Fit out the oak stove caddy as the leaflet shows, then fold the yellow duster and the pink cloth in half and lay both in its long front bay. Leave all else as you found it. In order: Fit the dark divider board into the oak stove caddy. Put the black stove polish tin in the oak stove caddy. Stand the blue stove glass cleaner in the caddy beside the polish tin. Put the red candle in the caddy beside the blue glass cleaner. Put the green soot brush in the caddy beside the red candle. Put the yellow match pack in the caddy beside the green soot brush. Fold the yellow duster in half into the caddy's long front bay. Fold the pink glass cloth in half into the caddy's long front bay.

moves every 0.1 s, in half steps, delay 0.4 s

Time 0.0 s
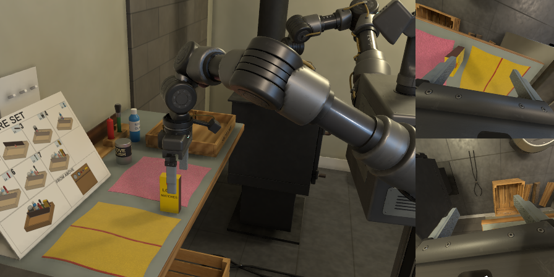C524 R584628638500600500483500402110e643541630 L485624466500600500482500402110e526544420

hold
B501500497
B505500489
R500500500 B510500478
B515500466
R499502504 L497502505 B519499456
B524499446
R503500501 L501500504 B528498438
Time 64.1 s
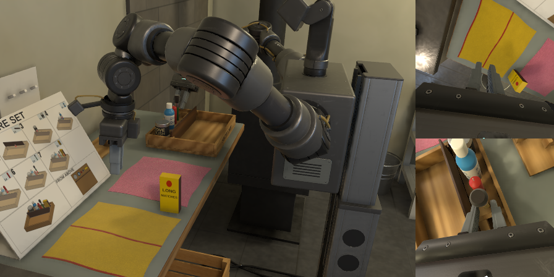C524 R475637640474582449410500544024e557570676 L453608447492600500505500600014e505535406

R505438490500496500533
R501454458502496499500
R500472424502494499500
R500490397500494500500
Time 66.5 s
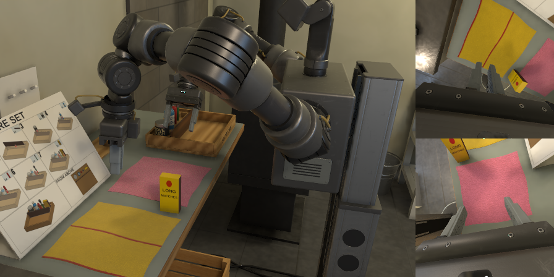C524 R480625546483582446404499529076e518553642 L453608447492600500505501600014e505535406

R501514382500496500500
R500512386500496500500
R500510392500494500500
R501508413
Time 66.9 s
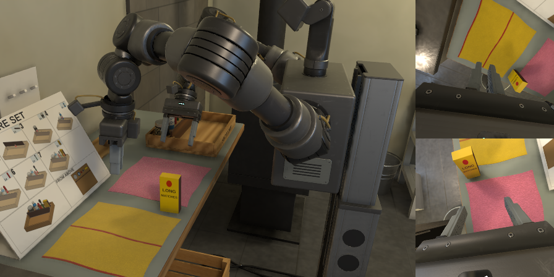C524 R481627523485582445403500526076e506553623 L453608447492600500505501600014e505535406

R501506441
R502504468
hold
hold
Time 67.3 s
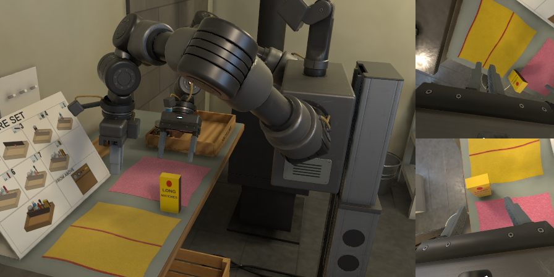C524 R481630502487582445403500523076e500554602 L453608446492600500505500600014e505535406

hold
hold
R498508494500500500496
R496518487
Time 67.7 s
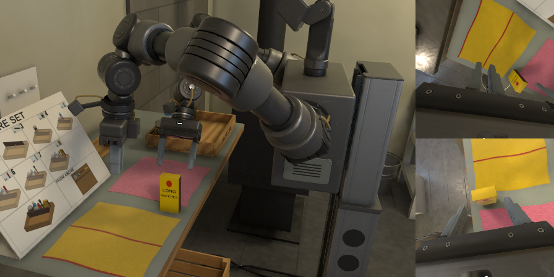C524 R481631495487582445403500523076e498555593 L453608446492600500505500600014e505535406

R492532475
R488542470498500501496
R489548468
R492548469
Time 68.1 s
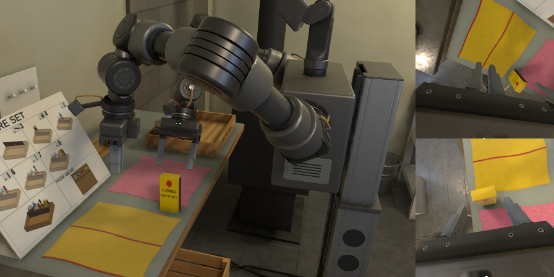C524 R481632495487582444403500523072e498556593 L453608447492600500505500600014e505535406

R496538474
R496528480
R499514490500500500500
R499506496
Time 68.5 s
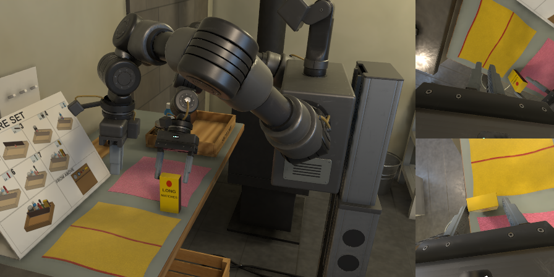C524 R479640489487582444403500523068e496562588 L453608446492600500505500600014e505535406

hold
R501500502500500500496
hold
R500498500500500500496
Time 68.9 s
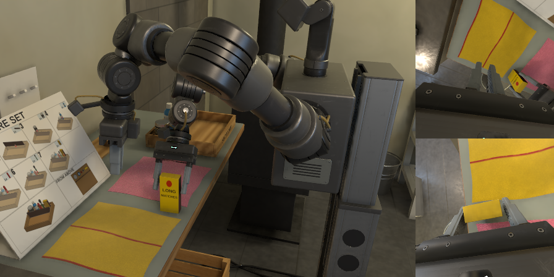C524 R478645486487582444403500523068e494567583 L453608446492600500505500600014e505535406

hold
R500500500500500500496
hold
R500500500500500500496
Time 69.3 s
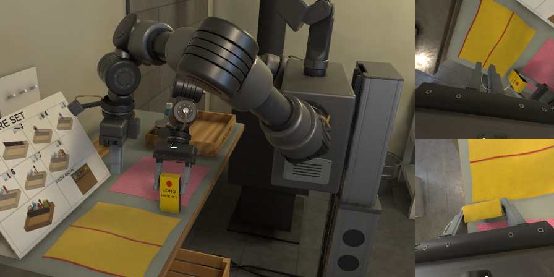C524 R478645486487582444403500523061e494567583 L453608447492600500505500600014e505535406

hold
R500498500500500500496
hold
hold
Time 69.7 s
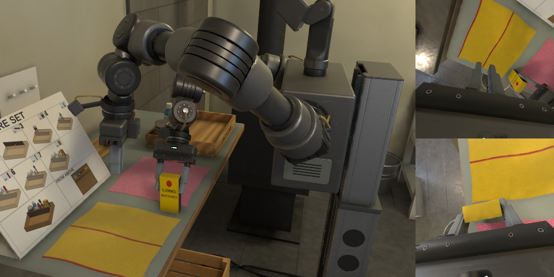C524 R478645486487582444403500523054e494567583 L453608447492600500505500600014e505535406

hold
R501486502
R500472506
R499454523500506500500e511460522
R501446546500514500500
R500442576500522500500
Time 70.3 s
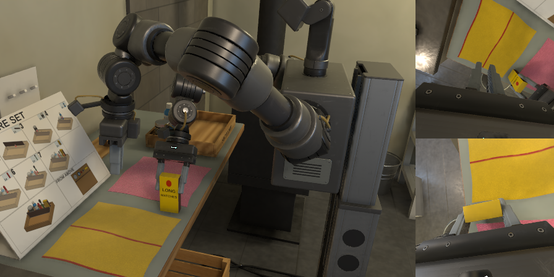C524 R478645486487582444403500523053e494567583 L453608447492600500505500600014e505535406

R499444597500528500500
R498444608500530500500
R497446613500532500500
R500450614500532500500e544450589
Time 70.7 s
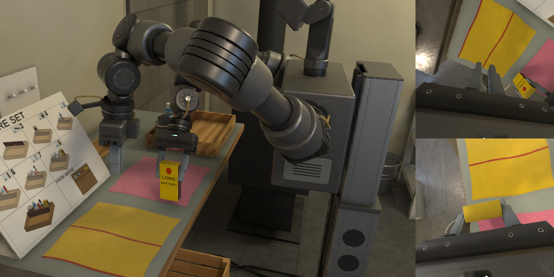C524 R478636491484582445404500528053e496560587 L453608446492600500505500600014e505535406

R500458614502532499500e549454585
R501466618502532499500e554458585
R502472621500534500500
R505480623500532500500
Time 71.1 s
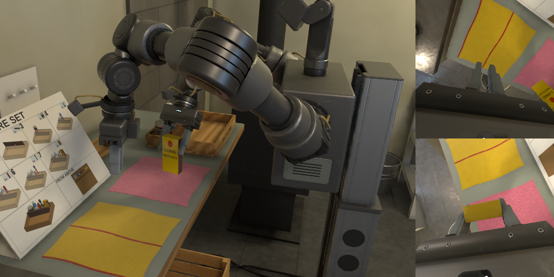C524 R477625512472581449412500547053e501551604 L453608447492600500505500600014e505535406

R505486625500532500500
R507492624501532497500
R507498624501532497500e562494579
R509500623502532499500
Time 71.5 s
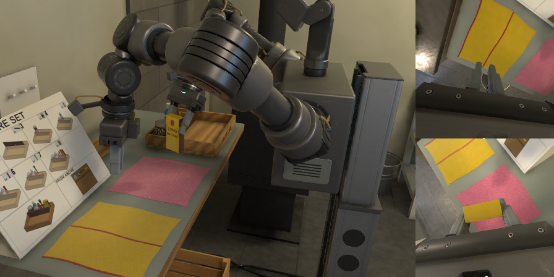C524 R477619535462581456424500565053e511544621 L453608446492600500505500600014e505536406

R509500623500532500500
R509500623500534500500
R508500626500534500500e571514569
R508500626502534499500e574514564
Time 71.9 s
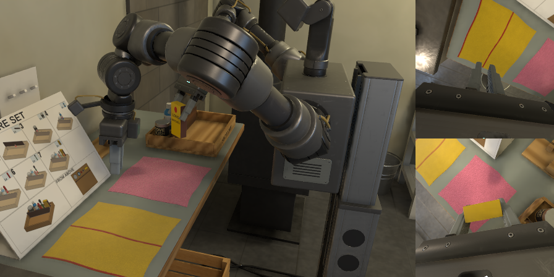C524 R478617559454582465440500580053e522542638 L453608447492600500505500600014e505536406

R509498623502532499500e577518561
R511500623502532499500e576524557
R510500625500532500500e576528553
R510500625500534500500
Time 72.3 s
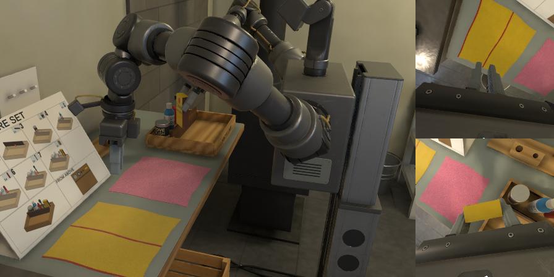C524 R480617583447581476459500591053e535545653 L453608447492600500505500600014e505535406

R510500625500534500500
R511500623502532499500
R510500625502532499500
R508502626502534499500e556534528
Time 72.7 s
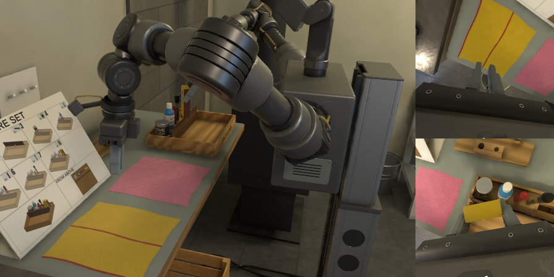C524 R482617610443582489482501598053e554551668 L453608447492600500505500600014e505536406

R502506621500534500500e547528520
R491512606500532500500
R482516584501528502500
R473520553503520501500
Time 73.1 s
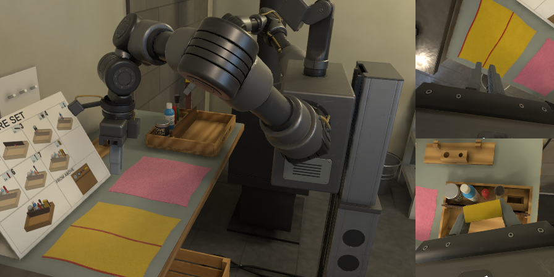C524 R483618634443582502503500600053e566559675 L453608447492600500505500600014e505536406

R469524527502514499500
R470540512502510499500
R475552506500508500500
R485554505
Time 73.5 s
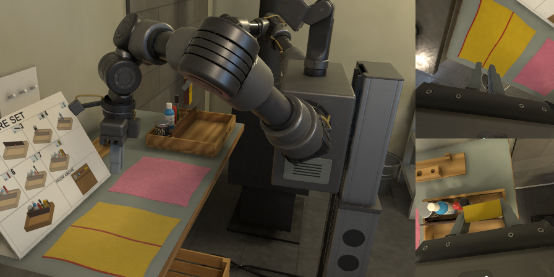C524 R481620650444582511521501598053e570562677 L453608447492600500505500600014e505536406

R492540503501502502500
R498522501
hold
hold
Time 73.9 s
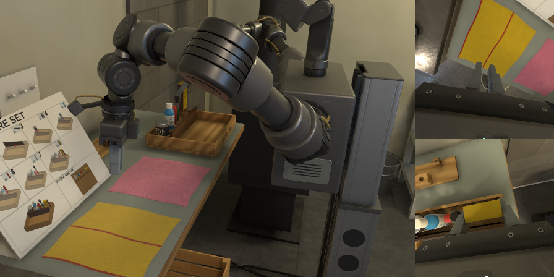C524 R475630653445582516527500596053e563565676 L453608446492600500505500600014e505536406

hold
hold
R503502501
R504506499499500498500
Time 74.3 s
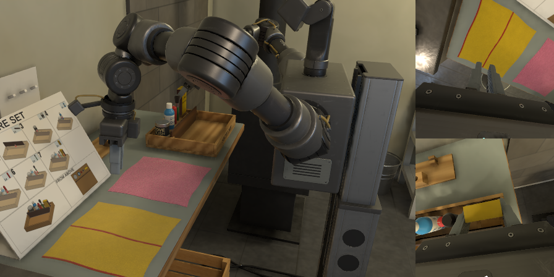C524 R475632653444582516528500596053e562567677 L453608447492600500505500600014e505536406

R504510499
R501510497
R502512499
R502512499
R502514499
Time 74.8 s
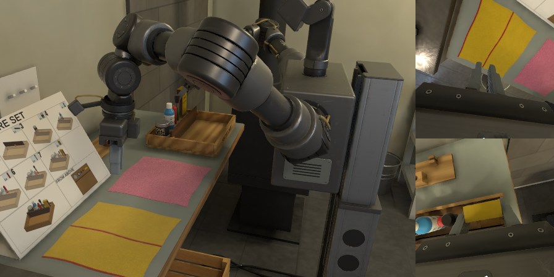C524 R476633653445582516528500596053e563567677 L453608447492600500505500600014e505536406

R500512500
R500512500e500500500
R500512500e500498500
R500512500
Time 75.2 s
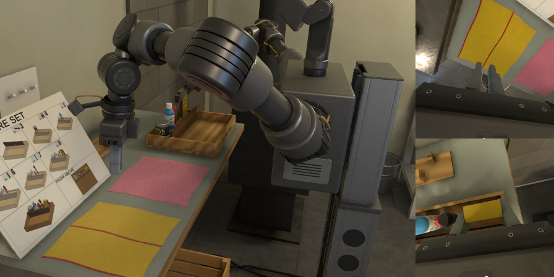C524 R476636653445582516528500596053e562568677 L453608447492600500505500600014e505536406

R500512500
R500512500
R502512499
R502512499
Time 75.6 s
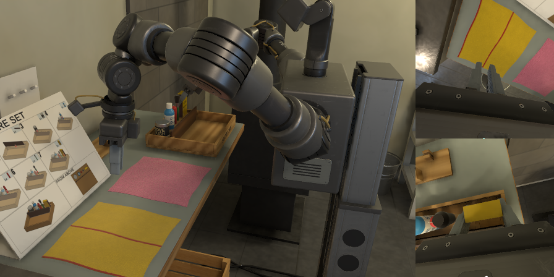C524 R476638653445582516528500596053e562568677 L453608447492600500505500600014e505536406

R500510500
hold
hold
hold
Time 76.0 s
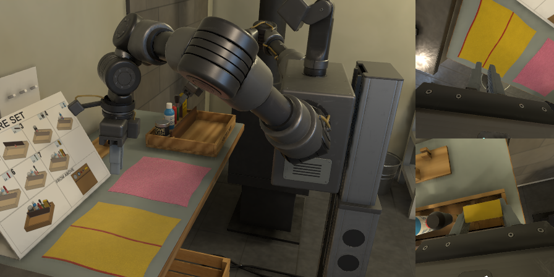C524 R476640653445582516528500596053e562569677 L453608447492600500505500600014e505535406

R502500499500502500510
R502500499500502500509
hold
hold
R502496499 L499502503500500500536
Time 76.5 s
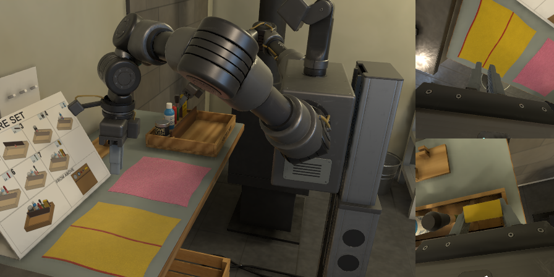C524 R476642653445582516528500596053e561570677 L453608447492600500505500600014e505535406

R508486497 L495506510500496500500
R517474494 L489512523500488500500
R529456492 L478524543501478497500
R539444489 L470534561501470497500
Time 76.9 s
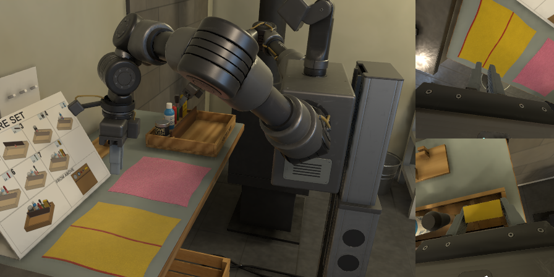C524 R476642653445582516529500596062e561570677 L453608447492600500505500600014e504535406

R541438484 L463542573501464497500
R541444478497506499496 L461544578501462497500
R534464461496516495500e483448480 L459546579503460497500
R525484441496526493496e444422458 L459546579503460497500
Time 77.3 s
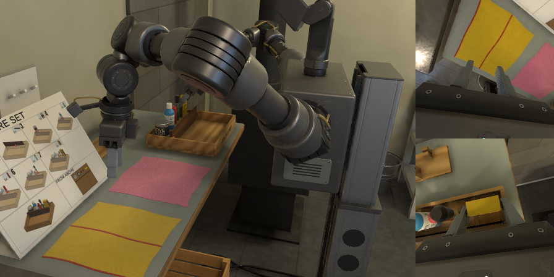C524 R479637652445582516528500596062e564568678 L451610451492600500497500600051e501536409

R518504422494536489496e408400432 L459546579503460497500
R517514412494544487496e389390406 L458548577503460497500
R518516408492548488496e383394387 L457548580503460497500
R514518409490548489500e387418382 L459546579503462497500
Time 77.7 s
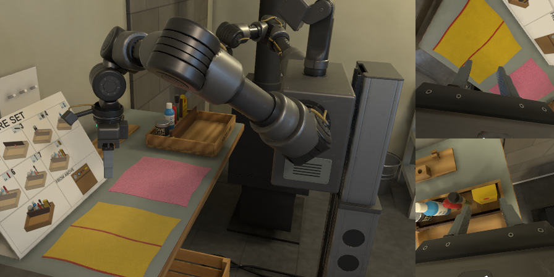C524 R487627648446582517532501595058e567562677 L443618465495600499473500596050e489538422

R508518409488548489500 L463542578501462497500
R501520407488548489500 L466538570501466497500
R494518405487548492500 L473530553501474497500
R488516405487548494500 L484520533502484499500
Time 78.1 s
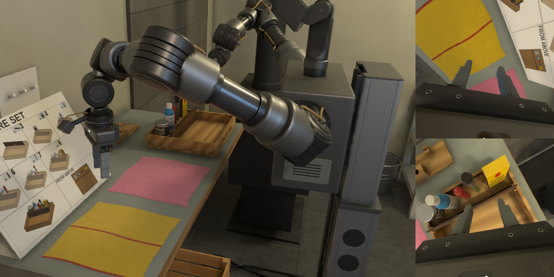C524 R490628632458587527556501583050e548543660 L435628480498600499448500585050e479544437

R484516406485546494500e439498417 L492508515
R482516407485546494500e445504423
R479518410484546497500e450512432
R476518409484548497500e451520436
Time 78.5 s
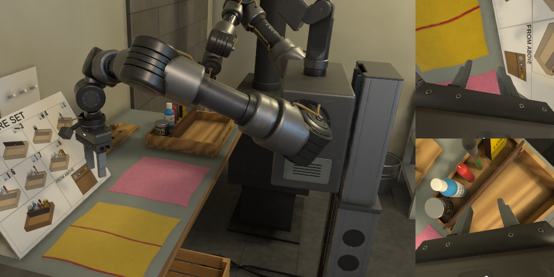C524 R491632615473591532579502561050e529535638 L428635494500600500430501572050e472551452

R474518410484546497500e455524441
R474516410486546496500e460526442
R470516411486546496500e461530446
R463516413485546499500e465532451
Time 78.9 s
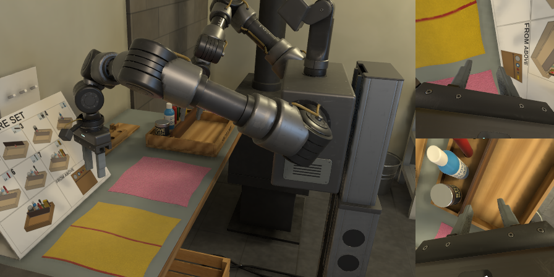C524 R487636594488595529596504529050e515536619 L427636496500600500428500569050e471552454

R455516420485546501500
R448516425486546503500
R439514430486548503500
R432514434485546505500
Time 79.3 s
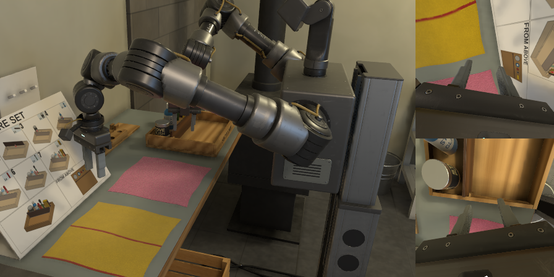C524 R483639579497597523600502501050e509540611 L427636496500600500428500569050e471552454

R427514440485546507500
R424514443487546506500
R424512447487544506500
R430510454489540506500
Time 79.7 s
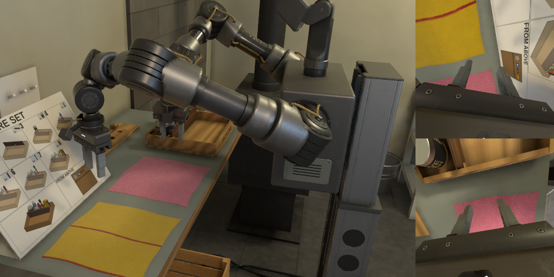C524 R472642562503599513594501466050e502549599 L427636496500600500428500569050e471552454

R446508465492530507500
R467504477496520506500
R486502490497508503500
R495500497
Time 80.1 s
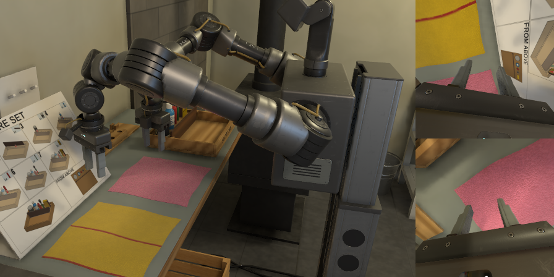C524 R459644552502600504582501442050e498556592 L427636496500600500428500569050e471552454

hold
hold
hold
B500500504
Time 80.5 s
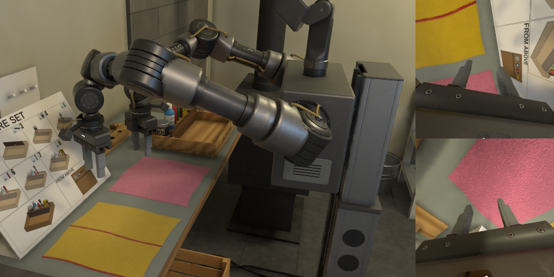C524 R451645547500600500572500430050e496560587 L427636496500600500428500569050e471552454

B500500516
B500500532
R501498496 L500500494 B500500548
R499498492 L501500491 B500500560
L502500493500498500500 B500500569
